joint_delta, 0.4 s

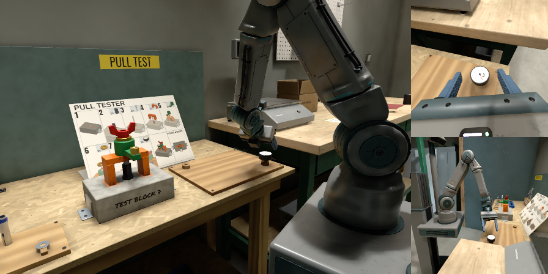R joints -26 25 -37 140 -83 34 -27, 404 -214 85, 10 -77 -63, -99 -13 -1, 73. Torso joints 462. Base. Camera -7 603 355, 62 -74 -25, -77 -64 -2

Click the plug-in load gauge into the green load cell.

R528569500494414458604500 B500500500
